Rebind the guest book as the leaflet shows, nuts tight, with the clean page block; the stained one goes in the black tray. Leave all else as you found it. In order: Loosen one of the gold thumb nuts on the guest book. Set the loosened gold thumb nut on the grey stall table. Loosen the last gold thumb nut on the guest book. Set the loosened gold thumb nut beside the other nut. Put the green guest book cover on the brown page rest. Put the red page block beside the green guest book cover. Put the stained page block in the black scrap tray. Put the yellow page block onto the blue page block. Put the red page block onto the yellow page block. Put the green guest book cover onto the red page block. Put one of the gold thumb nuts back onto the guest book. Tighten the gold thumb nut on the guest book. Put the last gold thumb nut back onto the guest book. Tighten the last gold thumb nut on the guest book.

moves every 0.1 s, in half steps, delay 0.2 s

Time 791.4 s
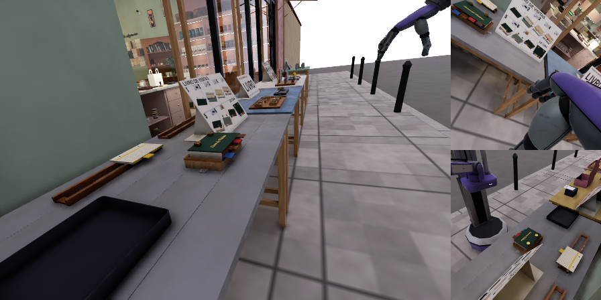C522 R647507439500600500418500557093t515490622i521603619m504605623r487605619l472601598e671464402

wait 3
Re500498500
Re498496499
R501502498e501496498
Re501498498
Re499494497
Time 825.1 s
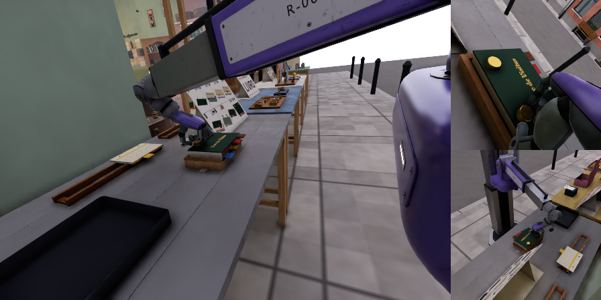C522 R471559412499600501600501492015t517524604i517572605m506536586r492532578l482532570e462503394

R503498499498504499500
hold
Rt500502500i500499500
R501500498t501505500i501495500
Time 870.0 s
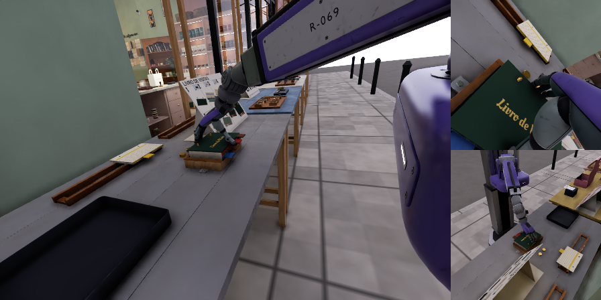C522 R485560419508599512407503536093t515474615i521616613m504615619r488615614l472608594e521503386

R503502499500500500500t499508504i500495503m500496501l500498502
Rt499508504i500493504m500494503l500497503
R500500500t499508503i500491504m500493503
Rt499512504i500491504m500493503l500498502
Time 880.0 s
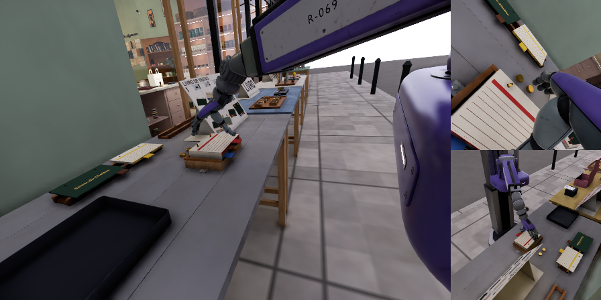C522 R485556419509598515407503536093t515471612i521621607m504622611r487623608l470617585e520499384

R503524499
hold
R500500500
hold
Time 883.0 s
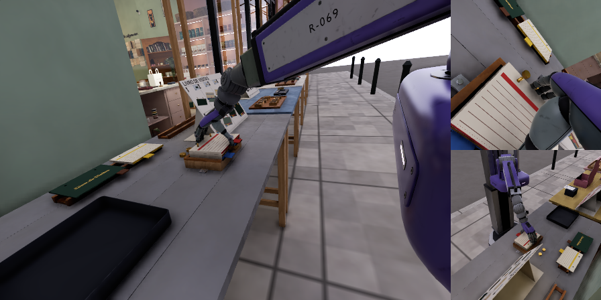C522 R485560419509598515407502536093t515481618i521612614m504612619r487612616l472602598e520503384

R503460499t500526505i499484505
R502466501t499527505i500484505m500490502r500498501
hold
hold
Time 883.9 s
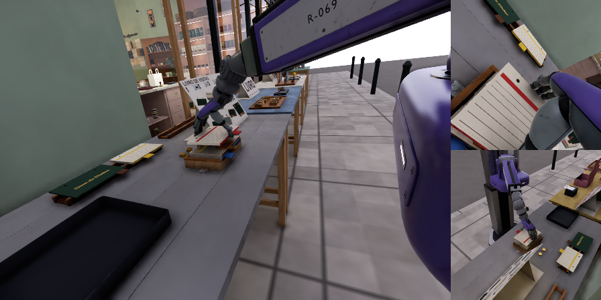C522 R485553419509598515407503537093t516482618i521612614m504611619r487611616l472602598e521497384

R428476466500488500500
R407482453500480500500
R393490446499474502500
R391494445499470502500
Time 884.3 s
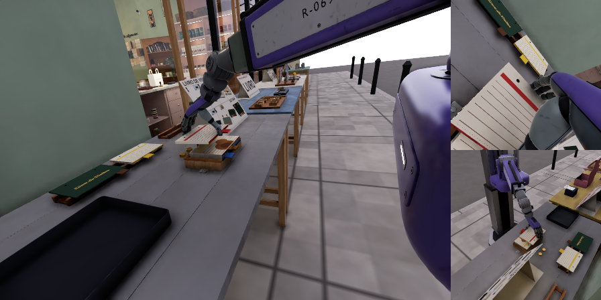C522 R470549412508598516404503528093t516482618i521612614m504611619r487611616l472602598e509494381

R391496445499468502500
R391498445499468502500
R388498446498468504500
R388498446498466504500t498527505m500489503r501494502
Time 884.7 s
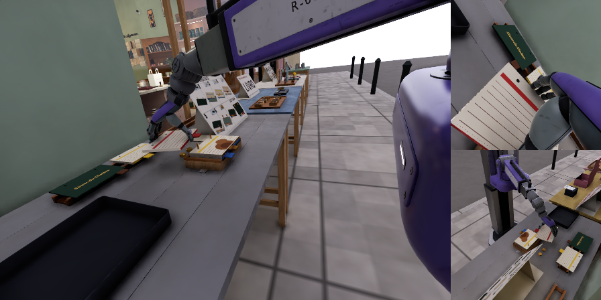C522 R446549401504598517400503506093t516482618i521612614m504611619r487611616l472602598e490493377

R390498447497468501500
R388498446497468501500
R390498447497468501500
R390498447499466502500
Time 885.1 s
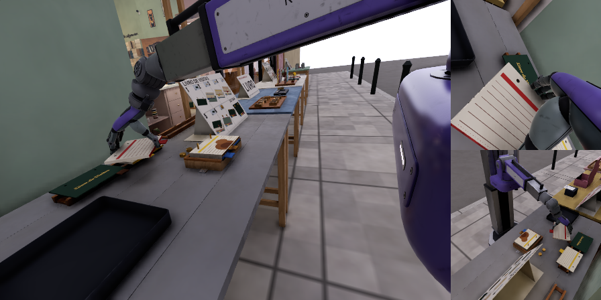C522 R422549390500599516402503483093t515482618i521612614m504611620r488611616l472602598e469494375

R392496448498468504500
R395500450498470504500
R409522458499474502500
R429548467499478502500
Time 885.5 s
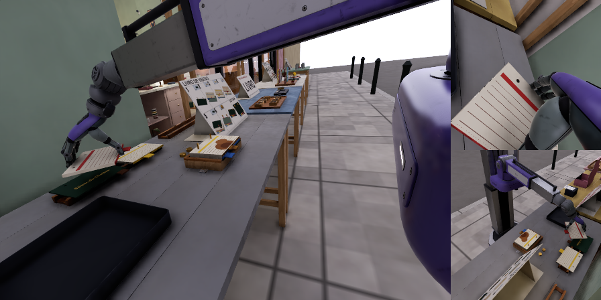C522 R398549378496599515408502460093t515482618i521612614m504611620r488611616l472602598e446495373

R462564481
R490572493499496502500
R502558501
R504538502
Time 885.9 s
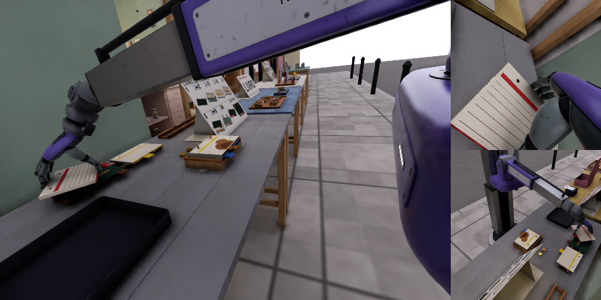C522 R388562374494599515413502451093t515482618i521612614m504611620r488611616l472602598e435506372

R504516502
Rt499526505i500486505r500494502
hold
hold
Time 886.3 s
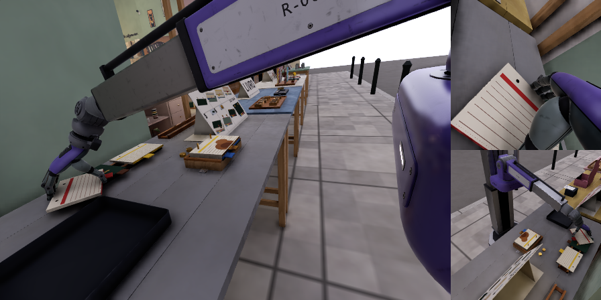C522 R388567374494599514413502451093t515482618i521612615m504611620r487611616l472602598e435511372

Rt498513503i500493502m500494501r500497501
Rt499500500i500499500m500499500r501500500
Rt500499500i500500499m500501500r500501500l500501500
Rt499499500i500501500m500501500r500501500l500501499
Rt498499499i500501499m500501499r500501499l500502499
Rt500499499r500501499
Rt502495497i500504497m500505496r500504496l500505496
Rt500493496i500507495m500508494r500509494l500508494
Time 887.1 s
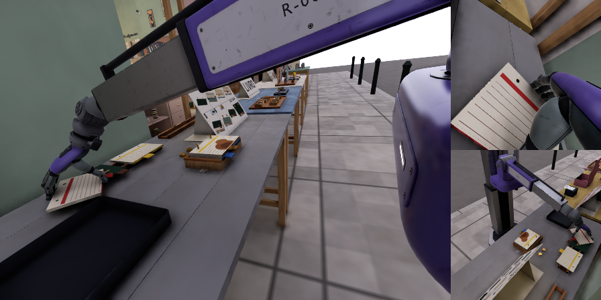C522 R388567374494599514413502451093t514479617i522614613m504614619r488613615l471603597e435511372

Rt500494495i500507495m500508493r500509494l500511491
Ri500504497
Rt501499498m500502498l499506495
Rl499503497
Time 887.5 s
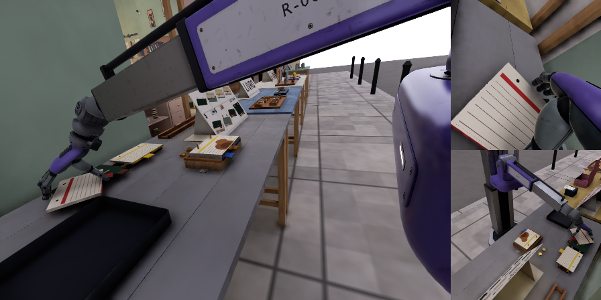C522 R388567374494599514413502451093t514472612i522621608m504622612r488622609l471614589e435511372

R502496501
hold
R502480501
R503456499
R512434503500502500500
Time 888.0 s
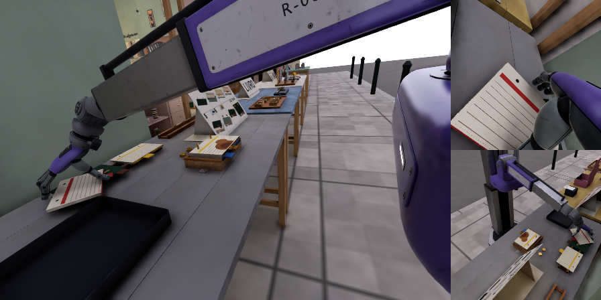C522 R388567374494599514413502451093t515472612i522622608m504623611r488623608l471617586e435510372

R526420511500506500500
R553436528500514500500
R587468545500522500500
R611492555500528500500
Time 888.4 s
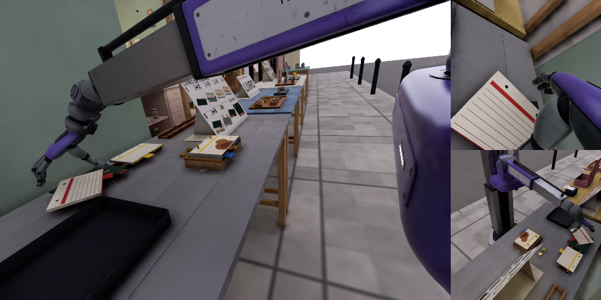C522 R391553376494599515411502454093t515472612i522622608m504623611r488623608l470617586e441497373

R620498559500530500500
R623500558500530500500
R620502559502530501500
R620502559503532499500
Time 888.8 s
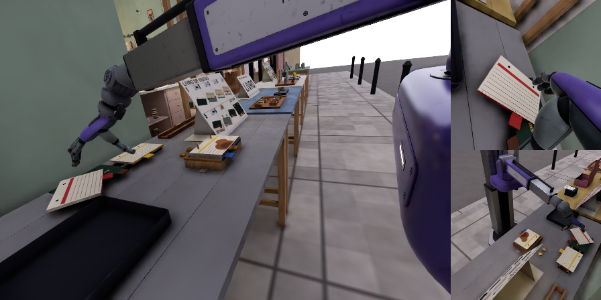C522 R415551387497599515404501473093t515472612i522622608m504623611r488623608l470617586e466497377

R620500559501532498500
R620500559501530498500
R618500559501530498500
R620502559501532498500
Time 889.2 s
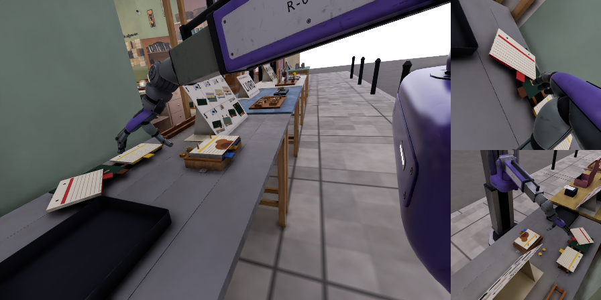C522 R440551399500599516400501496093t515472612i522622608m504623611r488623608l470617586e489497380

R618502560503530499500
R619500561503530499500
R618500560501530498500
R600500551501526498500
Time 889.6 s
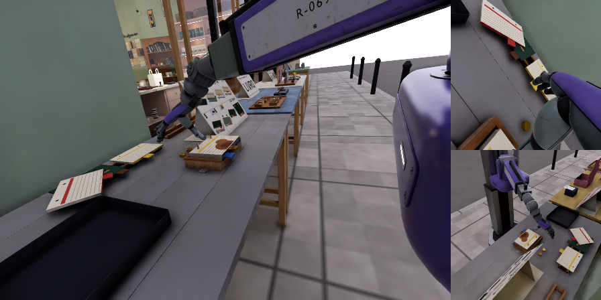C522 R465552412503599516402500518093t515472612i522622608m504623611r488623608l470617586e510496384

R579500539502520496500
R549500524502514496500
R521500511
hold
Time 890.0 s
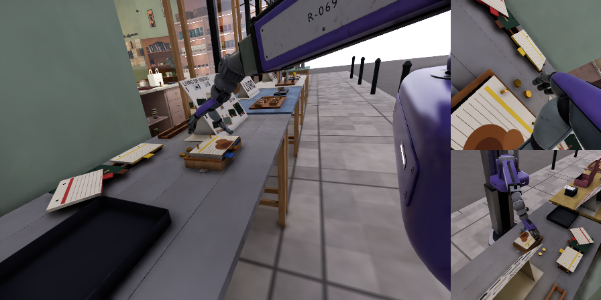C522 R485552422507599515406501535093t515472612i522622608m504623611r488623608l470617586e522496387

R500500500
hold
hold
hold
hold
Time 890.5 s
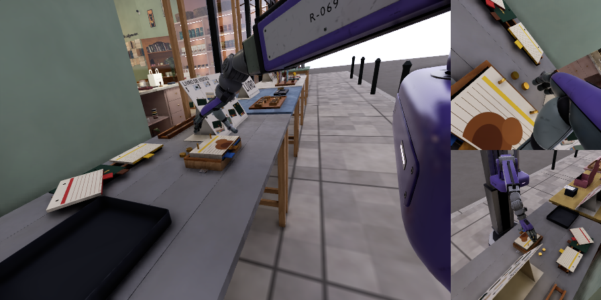C522 R486552422508598516407502536093t515472612i522622608m504623611r488623608l470617586e522496387

R498498499
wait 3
R502514501
R502528501
R500536500
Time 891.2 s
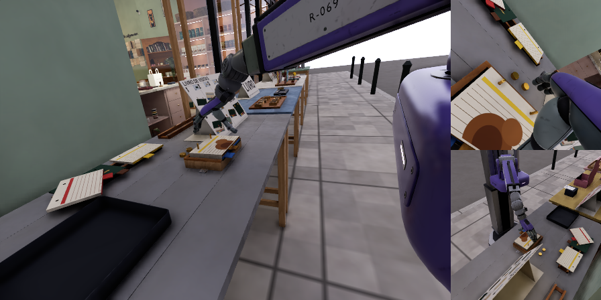C522 R486552422508598516407502536093t515472612i522622608m504623611r488623608l470617586e522497387

R501536498
R501534498
R501530498
R500518500
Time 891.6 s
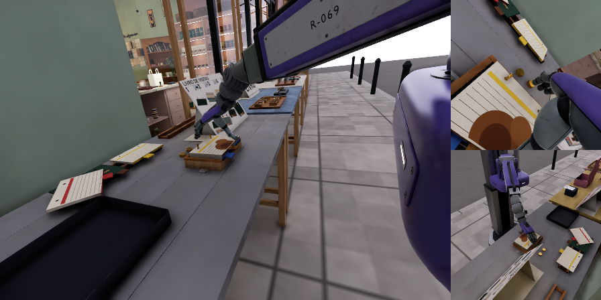C522 R486560422508598516407502536093t515472612i522622608m504623611r488623608l470617586e522504387

hold
hold
hold
Rt500502503i500495504m500497503r500496503l501497503
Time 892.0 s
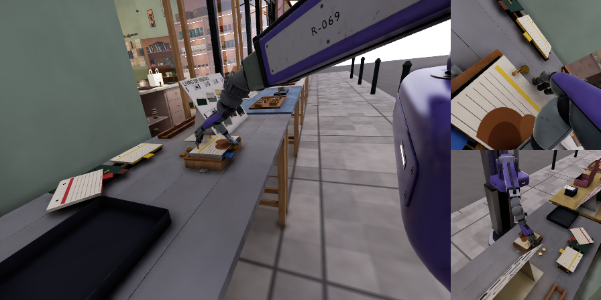C522 R486563422508598516407502536093t515472612i522622608m504623611r488623608l470617586e522506387

Rt500508505i500491506m500493505r500492505l501493506
Rt500511506i500488508m500490507r500490507l501491508
Rt500511505i500493504m500489507r500489507l501490508
Rt501504504i500497501m500499501r500495504l500496503
Rt500501500i499496501m500502498r500499500l500499501
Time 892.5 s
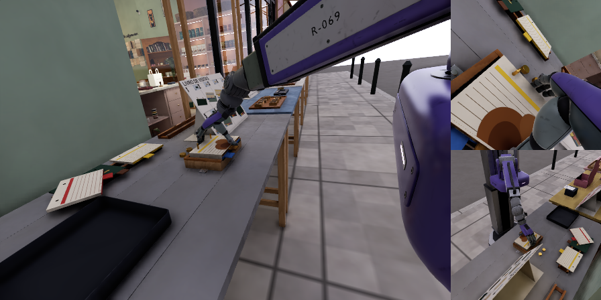C522 R486563422508598516407502536093t515477616i522614613m504615617r488614614l471609593e522506387

Rt500502500i499493503m500499499r500497501l499500500
Rt500506501i500492503l500498502
Rt500509503i500492504m500496502r500499500l500497502
Rt499510503i500491504m500496502l500496502
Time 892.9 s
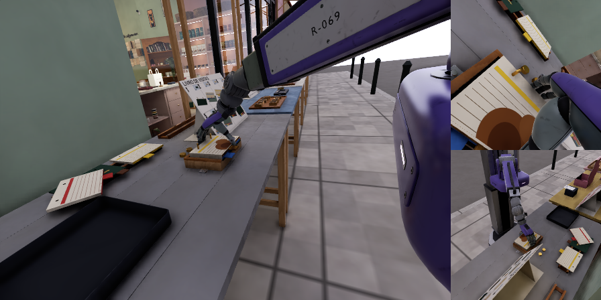C522 R486563422508598516407501536093t515478617i521612614m504614617r488612616l471606595e522506387

Rt499512503i500490504m500495502r500499500l500497502
R502500501500500500500t500513504i500488505m500495502r500499500
Rt500514504i500487505m500494502
hold
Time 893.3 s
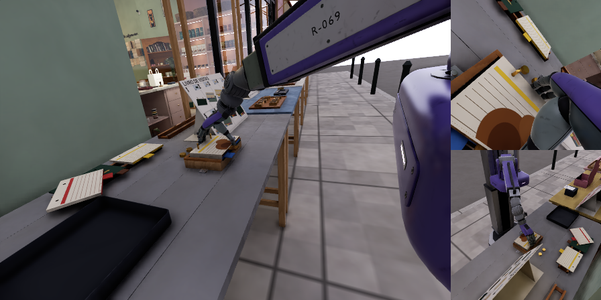C522 R486563422507598516407501536093t515481617i521612614m504612619r487612615l471602598e522506387

Rt499516504i500486505r501500500
R500500500
Rt499518504i500485505m500493502
Rt500519504
Rt500520505i499484506m500492502r499500500
R500498500t500521505i499483506
R500494500t500522505m500491502
R502486501t500524505i500482505r500499500
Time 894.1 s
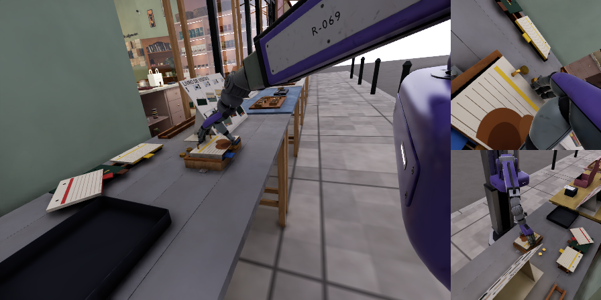C522 R486563422507598516407501536093t515481618i521612615m504612619r488612615l471602598e522506387

R502474501t500525505
R501466498t500527505i500482505m500491502
R501464498
R500466500
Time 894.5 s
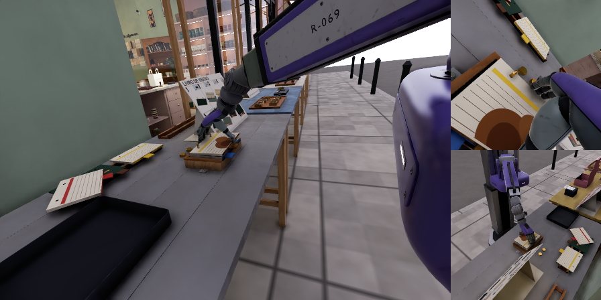C522 R486559423507598516407501536093t514481618i522612615m504611619r488612615l471602598e522502387

R502472501
hold
hold
hold
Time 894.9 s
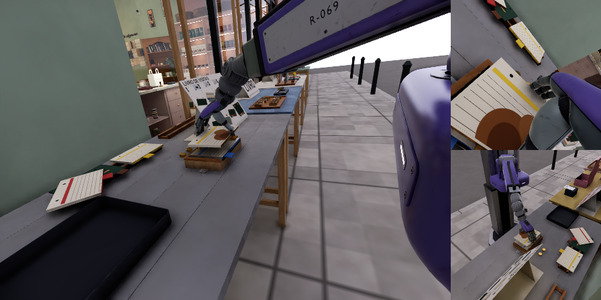C522 R486553422507598516407501536093t514482618i522612615m504611619r488612615l471602598e522497387

R486486483
R470474465500494500500t501527505i499482506m499490502
R445474445500480500500
R426482435499468502500
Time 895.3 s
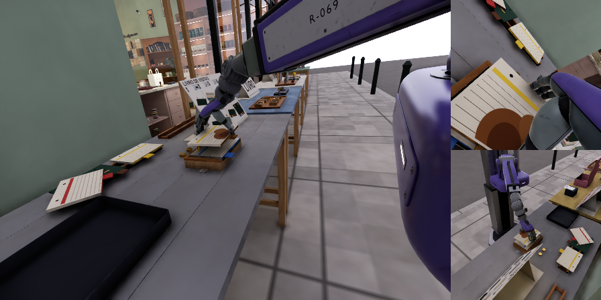C522 R484552420507598516407501536093t514482618i522612615m504611619r488612615l471602598e520495384

R418490418497458501500
R423496407497452501500t501526505r500498501
R428498396497450501500
R431498389497448503500
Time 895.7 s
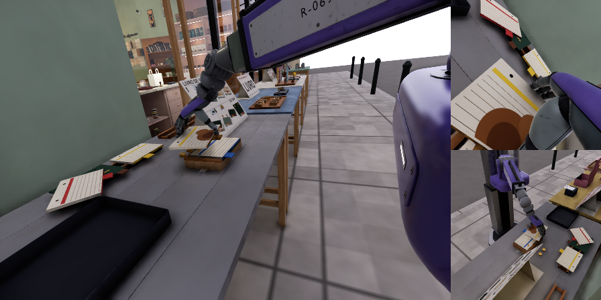C522 R468549405504599517401502511093t515482618i522612615m504611619r487612615l471602598e509493377

R436498382497448503500
R441498380496450500500t499526505i499482505m501490502r500497501
R447498376496450500500
R452498372495448502500
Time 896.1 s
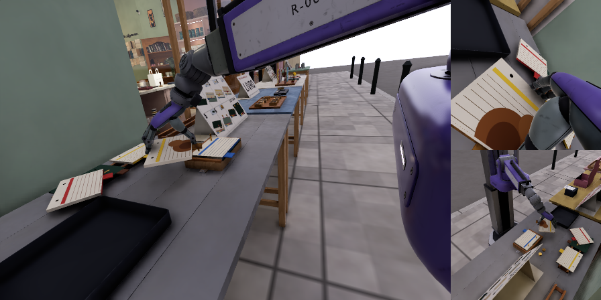C522 R453548381497599516403501474093t516482618i521612615m504611619r487612615l471602598e497493366

R458498372495448502500
R460498373496448500500
R455498378496448500500
R449498383496450500500
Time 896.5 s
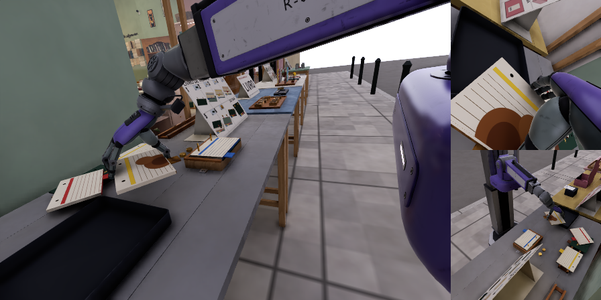C522 R443548354492599512420501440093t515481618i521612615m504611619r487611615l471602598e486493352

R444498388496450500500t498525505i500483505
R444502394498450499500
R454522416498460499500
R468542444496474500500
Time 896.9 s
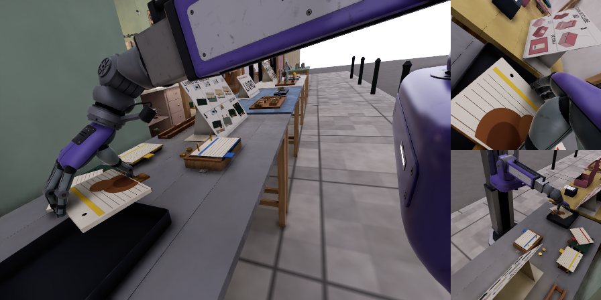C522 R431549329489599507447501415093t515481618i521612615m504611619r487611615l471602598e469494340

R483544473496486500500i499484505r501496502
R497534492
R502516501499500502500
Rm500490502r500495502
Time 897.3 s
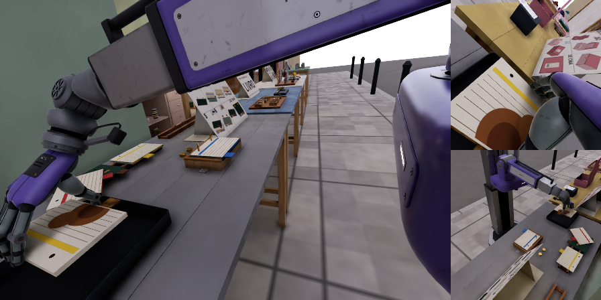C522 R425557319489599504463500407093t514481618i522612615m504611619r488611615l471602598e461502336

hold
hold
hold
Rt499524505r500494502
R504496502
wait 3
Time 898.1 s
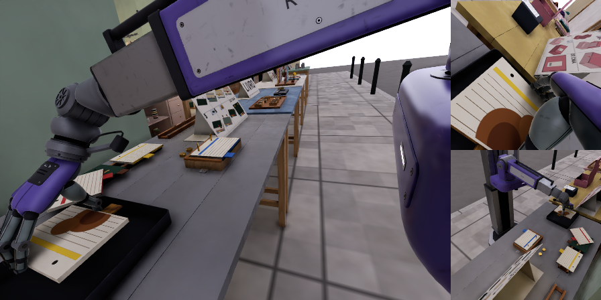C522 R425558319488599504462500407093t515481618i521612615m504611619r487611616l471602598e461502336

R504518502
R504538500501500503500
R503546499503498503500
R503546499503498503500
R502538501501500503500
